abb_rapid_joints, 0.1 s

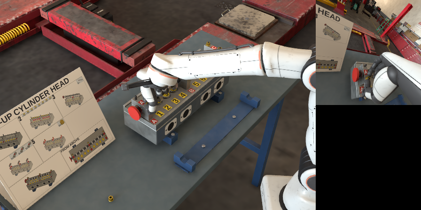R joints 15 7 104 -56 64 59, 583 -243 186, 0 0 -100, 31 -95 0, 5, tips 25 48 155, 25 86 157, 9 62 105, -14 57 94, -30 55 84. Torso joints 416. Base. Camera 478 805 1178, 5 -73 -68, -100 -7 0
MoveAbsJ [14.8,6.6,103.8,-55.9,63.9,58.6], vmax, fine, tool0;
g_MoveTo 4.5;
Set_thumb [24.7,47.8,154.6];
Set_index [25.1,85.7,156.6];
Set_middle [9.0,61.6,105.2];
Set_ring [-13.9,57.2,93.7];
Set_little [-30.0,55.4,84.4];
Set_torso [415.9];
Set_base [0.0,0.0,0.0];

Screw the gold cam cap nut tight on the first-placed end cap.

MoveAbsJ [14.8,6.6,103.8,-55.9,63.8,58.8], vmax, fine, tool0;
g_MoveTo 0.0;
Set_thumb [24.7,52.8,154.6];
Set_index [26.1,80.7,156.6];
Set_middle [8.9,61.6,105.3];
Set_ring [-14.1,57.2,93.2];
Set_little [-29.6,55.3,84.4];
Set_base [0.1,-0.1,0.0];
